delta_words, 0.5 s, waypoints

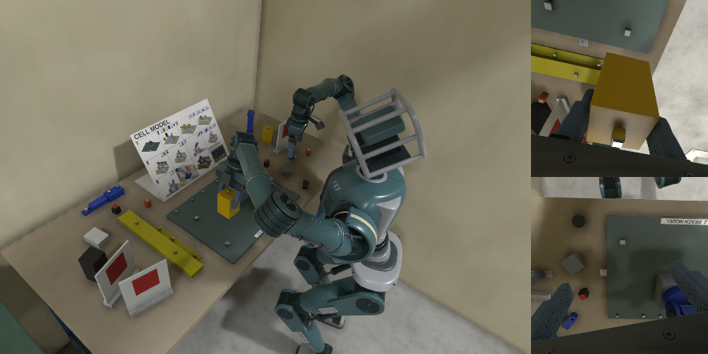R 183 758 1067, 0 100 0, -37 0 -93, 110. L -54 778 767, -18 95 -24, 80 1 -60, 52. Base. Camera 1029, 6 65 75, 100 -9 0

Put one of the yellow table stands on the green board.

L right 2 down 120 near 2 tipaway 0 close 5 B500500500
